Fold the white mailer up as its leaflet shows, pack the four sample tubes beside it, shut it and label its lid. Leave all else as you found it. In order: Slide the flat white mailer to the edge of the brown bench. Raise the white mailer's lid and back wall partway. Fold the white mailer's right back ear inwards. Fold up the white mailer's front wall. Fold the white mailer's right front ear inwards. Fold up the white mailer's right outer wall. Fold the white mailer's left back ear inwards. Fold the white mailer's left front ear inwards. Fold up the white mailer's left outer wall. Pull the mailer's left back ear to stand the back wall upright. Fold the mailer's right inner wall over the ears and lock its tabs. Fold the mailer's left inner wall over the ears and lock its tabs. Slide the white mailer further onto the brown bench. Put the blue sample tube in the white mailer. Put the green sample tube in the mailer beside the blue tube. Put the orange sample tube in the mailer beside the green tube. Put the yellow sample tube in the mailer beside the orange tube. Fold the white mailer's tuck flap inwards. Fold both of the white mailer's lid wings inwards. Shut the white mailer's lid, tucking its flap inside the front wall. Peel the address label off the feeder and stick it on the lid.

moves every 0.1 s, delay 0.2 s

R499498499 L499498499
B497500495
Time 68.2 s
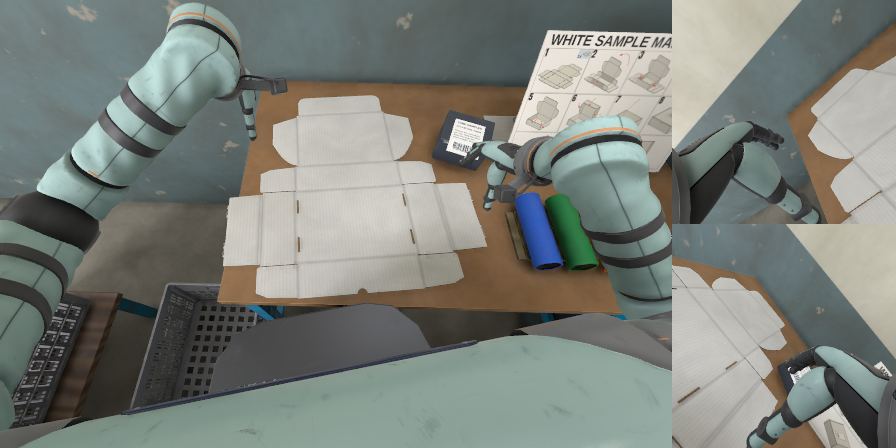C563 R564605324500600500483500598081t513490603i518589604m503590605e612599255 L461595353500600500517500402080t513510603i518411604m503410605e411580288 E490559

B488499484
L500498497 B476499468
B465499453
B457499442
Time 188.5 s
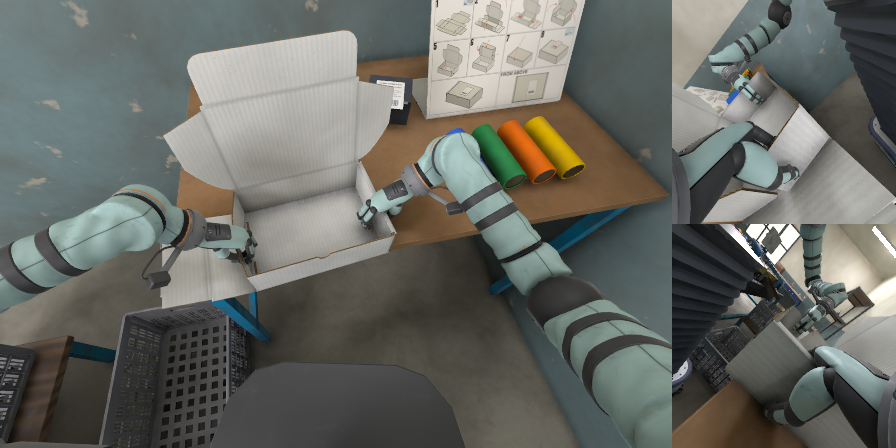C558 R519629329476597494407475474019t510517605i517550604m504547604e581602276 L454626308500600500406500467000t513467604i519457605m502459605e375579257 E502550

R502507500t502501499
R502509500
R503511500t503501501 Lt500473485i497517491
Rt504502501
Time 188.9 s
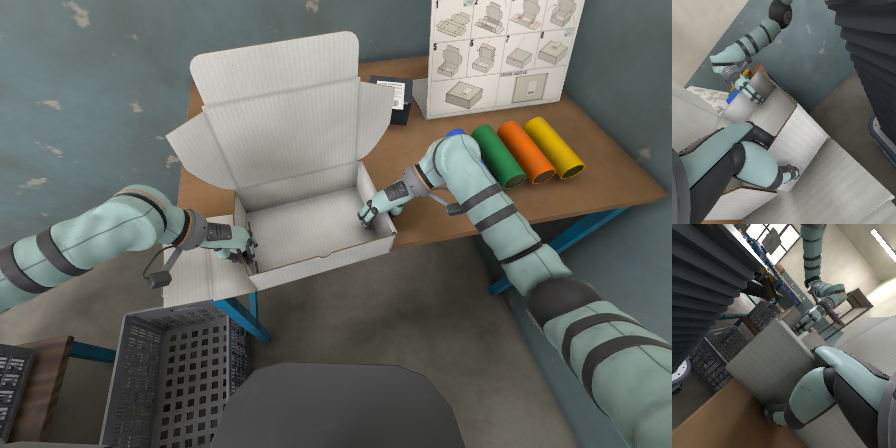C558 R519630330476597494407476474019t511518603i517550604m504547604e581602277 L454626309500600500406500467000t514467604i519456605m502459605e375579258 E502550

R502511499t505505501
Rt505506501
Rt506507501
Rt504504501i500504502m500502502 Lt500476488i500515492
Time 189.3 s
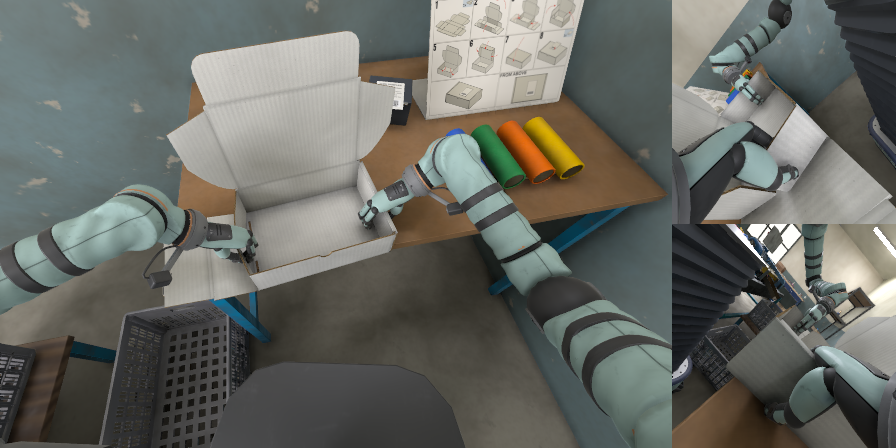C558 R519630331477597495406477474017t511519604i517550604m504547604e581602278 L454626309500600500406500467000t513466604i517456605m502459605e375579258 E502550

R501506499498500501500t501500500i500500502m500498501 L506497502t500489496i500507497m501505498
R501500499499500498500 L513493504t501500500i501500500m500499500
R502496500501500494500i500496500m500495500 L518490504t501501500i501498501
R504494500503500490500i500494500m500495500 L520488502501500500500t501501499i500497500m500499499
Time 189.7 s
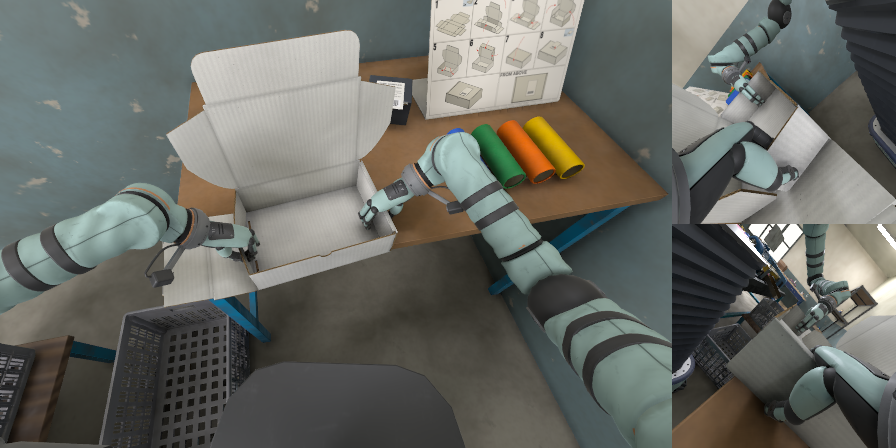C558 R520629330482598495405481474017t512519605i517551606m504546605e582601277 L458625309500600499406500467000t512469604i517456604m502457606e377580259 E502550

R503494499504500487500i500494500 L512482499501499499500t500501499i500497500m500499499
R502496498503500487500i500494500 L500474496501498498500t500502499i500495500m500497499
R501497498502500491500t501504500i500495500 L494470494501498498500t500508500i500490501m500489500
Rt502516496i500492496m500495497 L492470494501498498500t501514500i500485501m501486499
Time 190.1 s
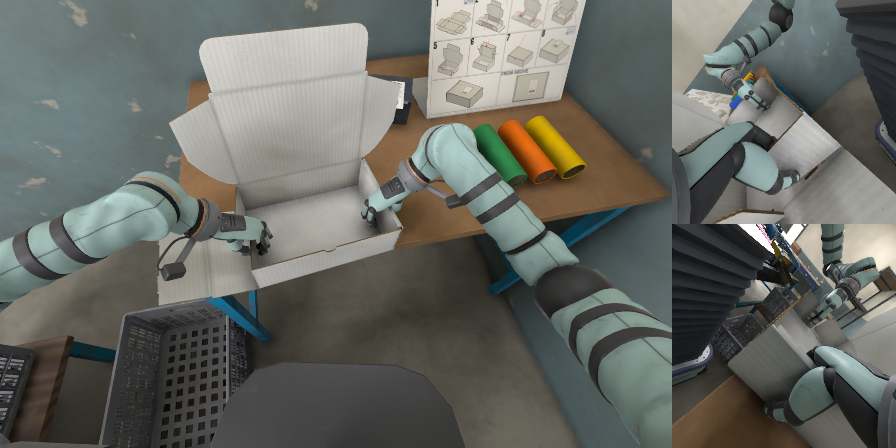C558 R521628330500600500404500473012t512519605i517545606m504542605e583598280 L461616309502600501406502465005t512471604i517452605m502454605e377577263 E502550

R500500499t503526492i499486493m500492496 L483478491502497495500t500518501i500482501m501484500
R500502499t503530488i499484490m500490494 L470489484503496492500t500519500i501480500m501484500e477480454
R500503499t503527489i499486492m501489494 L462494479504496491500t500513500m501484500e477475441
R500504498t503528488i498486492m500488493 L459496479504496491500e483472440
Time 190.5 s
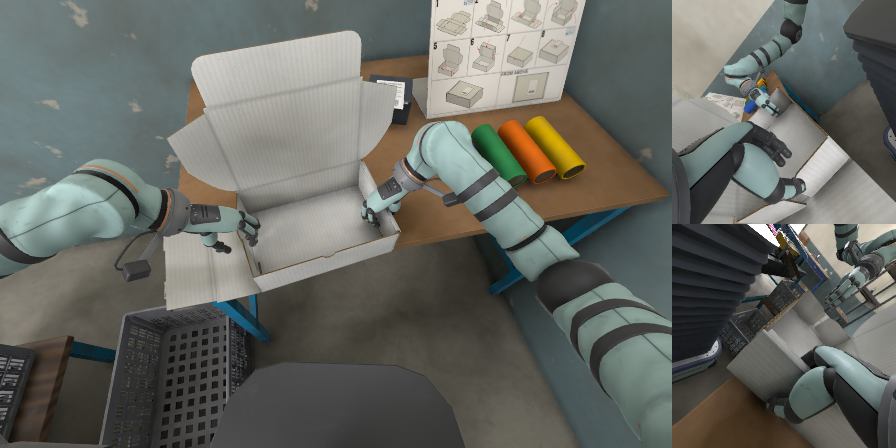C558 R521628330501600501404502473004t513524604i517540604m505541605e583597280 L451608304510599505409511461045t512491604i517431606m503435605e369567252 E502550

Rm499489494 L459497480504496490500i500498500e491482438
L460498481504495490500e499501435
L462503482505495490500
L465511483507495489500
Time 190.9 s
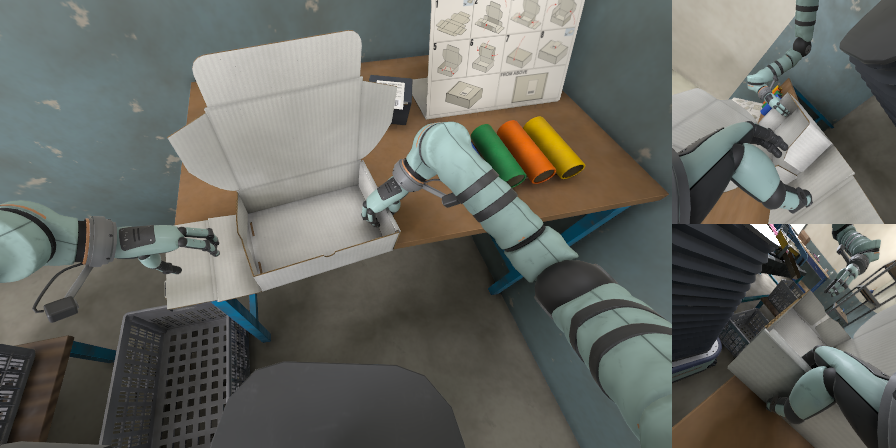C558 R521629330502600501404502473003t512525604i518540604m504541605e583598281 L434607296525596513414528456056t513495604i518426606m503427605e365561225 E502550

L467516483508495488500
L468516483507495487500
L469517483507495487500
L469517484508495487500
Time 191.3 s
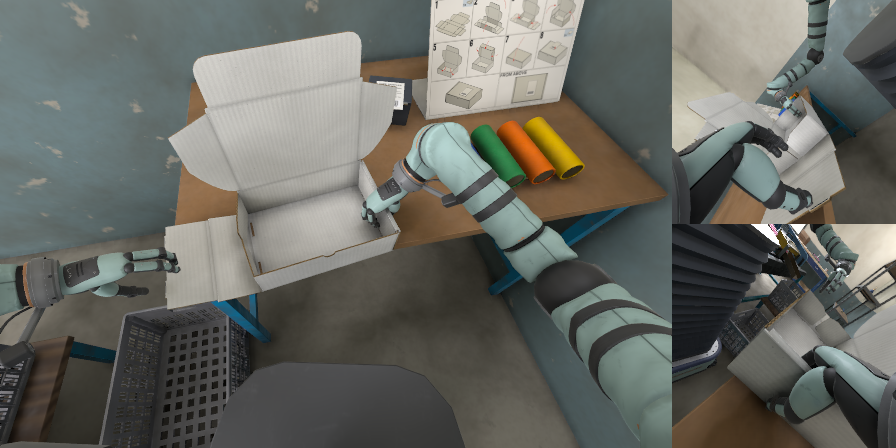C558 R521629331502600501404502473003t512524604i518540603m504541605e583598281 L420613290541587525425549455056t513495604i518427606m503427605e375577201 E502550

L475519487507496488500
L484522490506497490500
L489523493506498491500
L490523494506498491500
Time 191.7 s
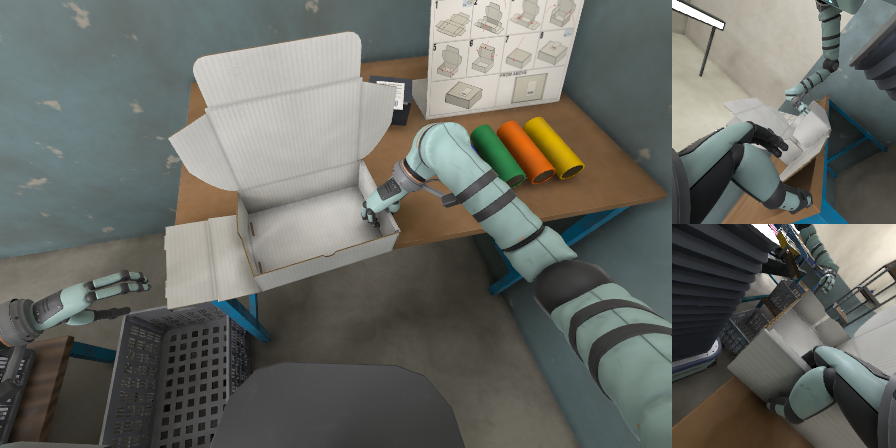C558 R521629331502600501404502473003t512524604i518540603m504541605e583598281 L411622285554575537438566457056t513495604i518427606m503427605e385588193 E502550

L493516495504498494500e514517501
Ri498487493
hold
hold
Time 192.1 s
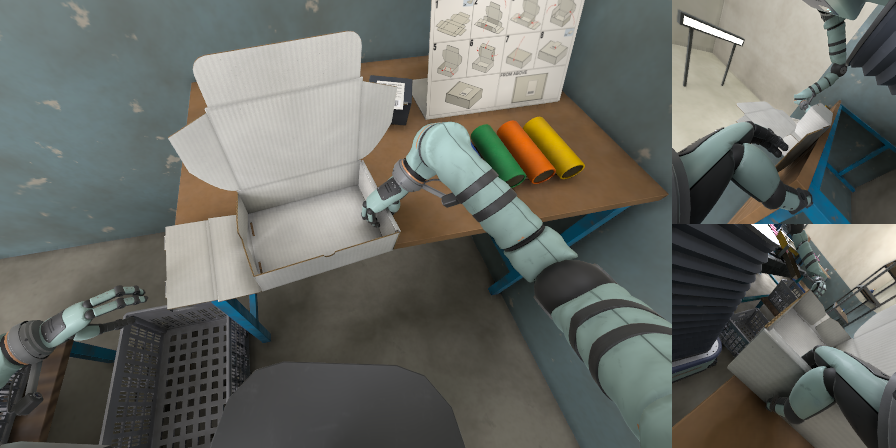C558 R521628331502600501404502473003t512524604i518540604m504541605e583597281 L409627284559569542444572460056t513495604i518427606m503427605e391595193 E502550

hold
hold
L501499499
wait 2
L509515500502501498500e516519505
L517529501504502496500e526530510
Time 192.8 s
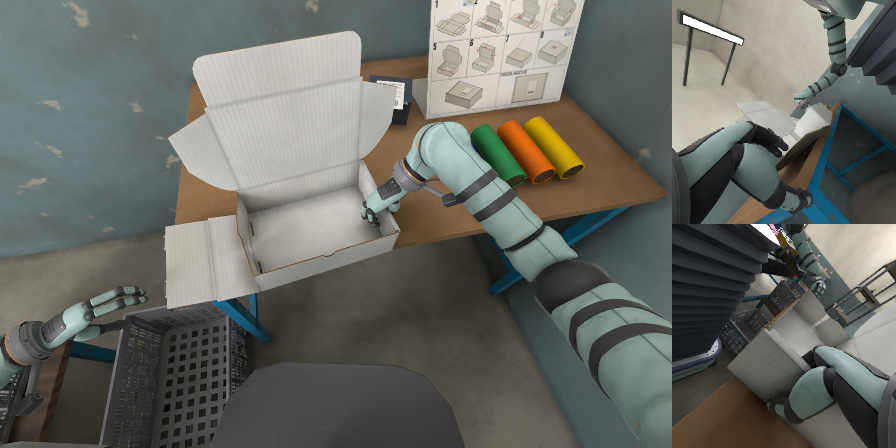C558 R521628331502600501404502473003t512525604i518540604m504541605e583597281 L409627284559569541444572459056t513495604i518427606m503427605e391595193 E502550

L520519503
Rm501488493 L519500504
L516479505499502502500
L513463506498504504500
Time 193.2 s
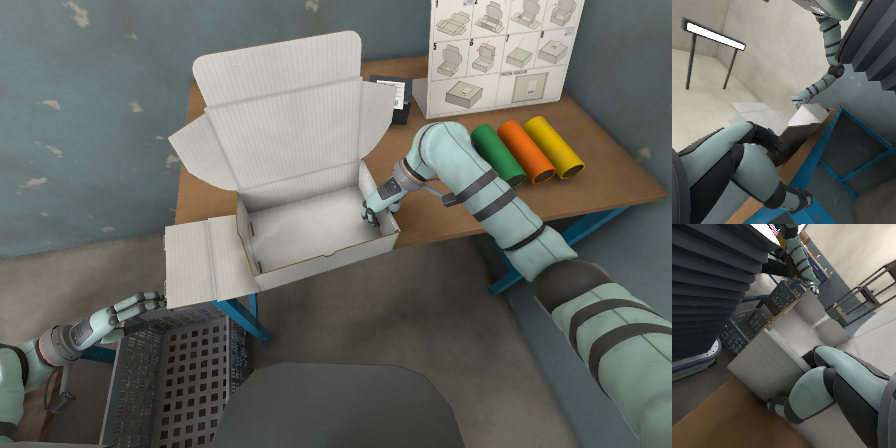C558 R521628331502600501404502473003t512524604i518540604m504541605e583597281 L417634285562566543446575463056t513495604i518427606m503427605e399603195 E502550

L512459507496505506500
L513462508495506508500
L513471509495506508500m500499501
L512481509496505507500
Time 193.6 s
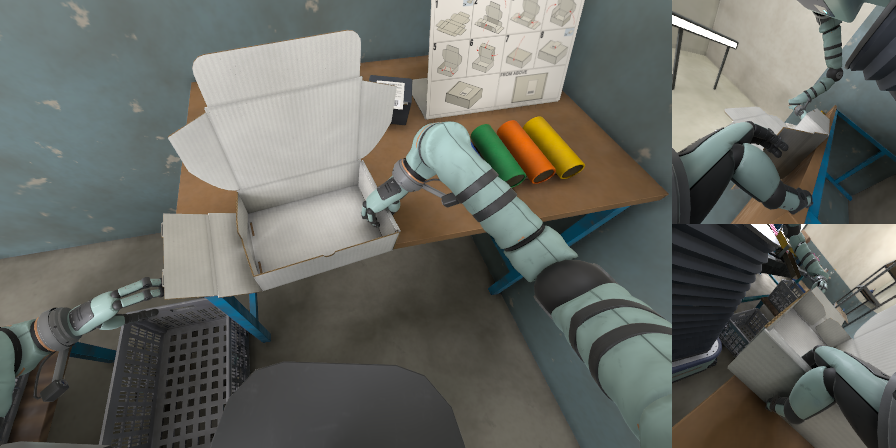C558 R521628331502600501404502473003t512524604i518540604m503541605e583597281 L422619288558574534436568463056t513495604i518427606m504427605e390596196 E502550

L507490505498503504500
Ri498488494
hold
hold
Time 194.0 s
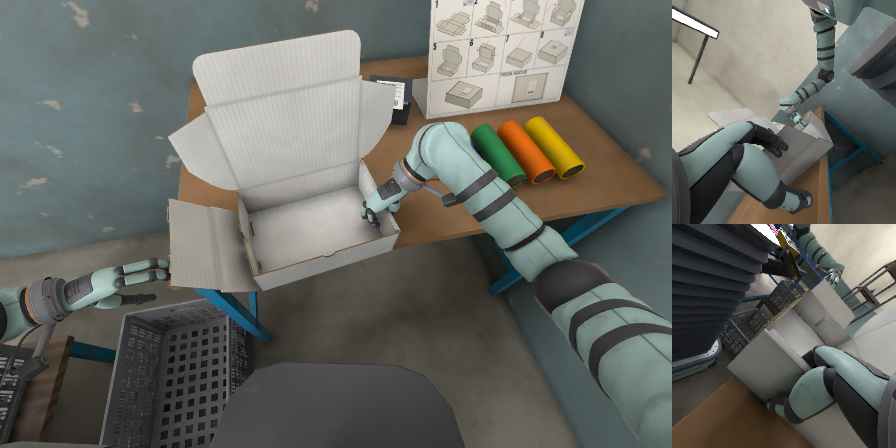C558 R521628330502600501404502473003t512524604i518540604m503541605e583597281 L425614290555579528430561464056t513495604i518427606m503426606e385593200 E502550

L511490508498502506500
L522482516495504510500
L528479519496505509500m500500499
R501504499 L532479520498505505500
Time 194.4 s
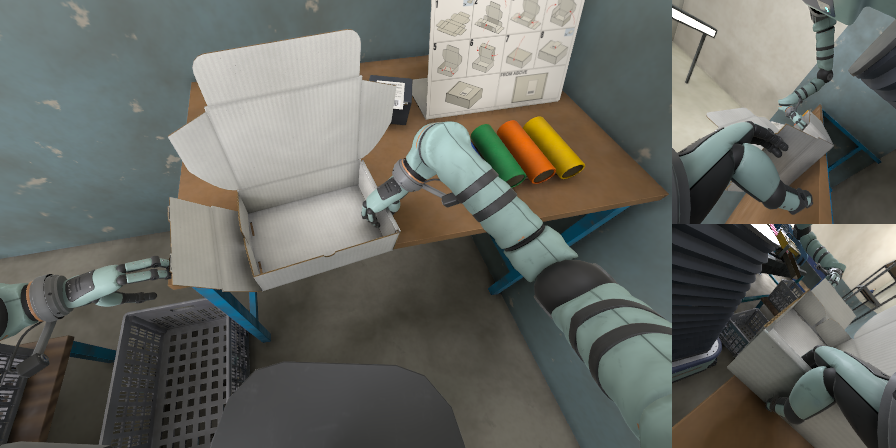C558 R521628331502600501404502473003t512524604i518540604m503541605e583597281 L428612293551582525426557464056t513495604i518427606m504426606e380590206 E502550

L536485520500504501500
L537493520501503498500
L537498519501502497500
L537503518501501497500
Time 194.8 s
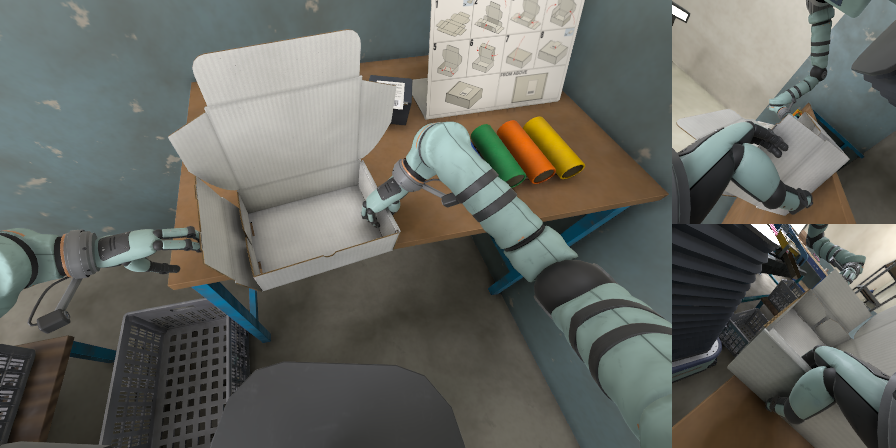C558 R521629331502600501404502473003t512524604i519540604m503541605e583597281 L442605302547586520420551468056t513495604i518427606m504427605e376589224 E502550

L535512515500500501500
L530521513499500505500
L519530511498500508500i500498499
L510533508497500509500i500497499
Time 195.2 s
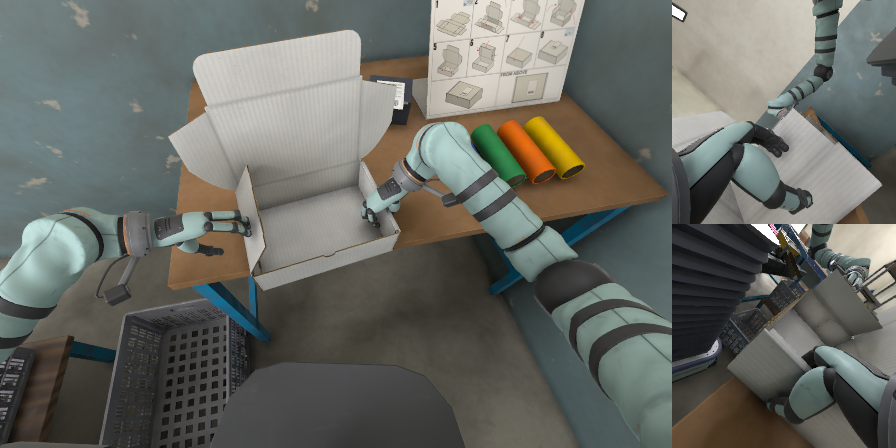C558 R521629331502600501404502473003t512524604i519540604m503541605e583597281 L459610310547586518419550469055t513495604i518428606m504426605e380595237 E502550

L504522504497500506500m500500501
hold
Rt504529488m501487492 Li499499501
Li499500501
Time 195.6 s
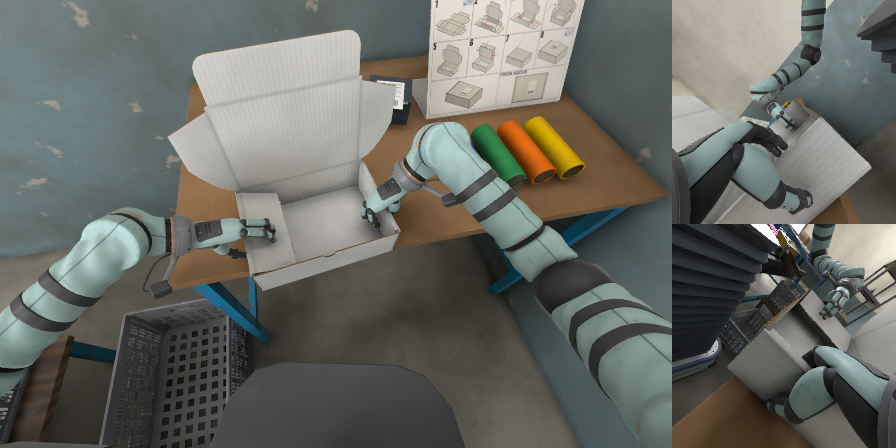C558 R521628330502600501404502473003t512524604i519540604m503541605e583597281 L461620312540590515415543468057t513495604i518425605m504425605e382597241 E502550

L501500500500499502500m500502500
L503501499498498507500i500502500
L505502499495497512500
L504504499493498515500
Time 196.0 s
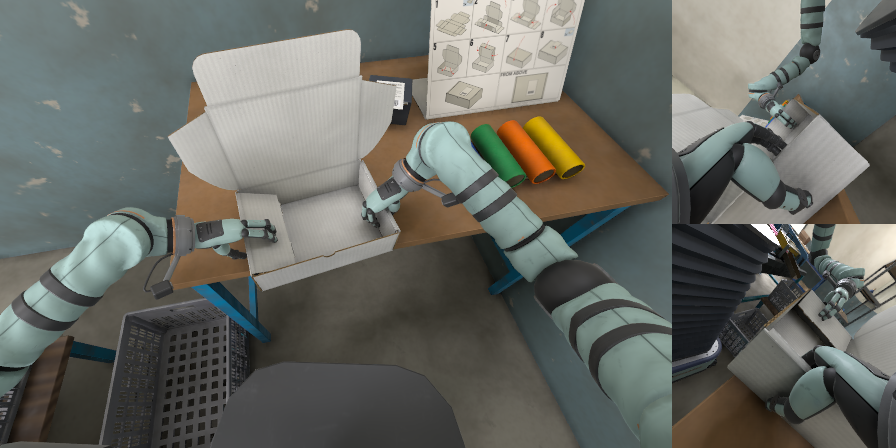C558 R521628331502600501404502473003t513524604i519540604m504541605e583597281 L461620312535592515414538466058t513495604i517425605m504425605e382596242 E502550

L501505499493499516500i500501500
L497507499494501516500
L494509500494502516500i500501500m500502501
L493510500493502516500
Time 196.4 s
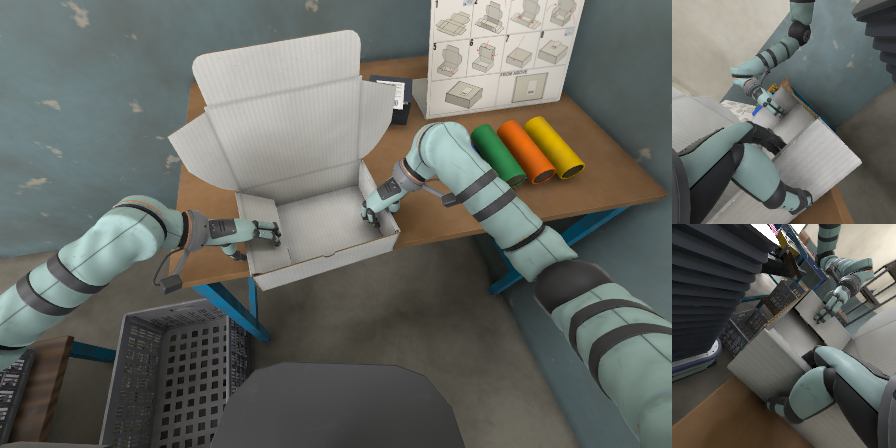C558 R521628330502600501404502473003t513524604i519540604m504541605e583597281 L461623311516598507409518462057t513495604i517426605m504426605e380591253 E502550

L494509500494502515500
L496505500496502509500i501501500
L499501500m499502500
Lm499502500
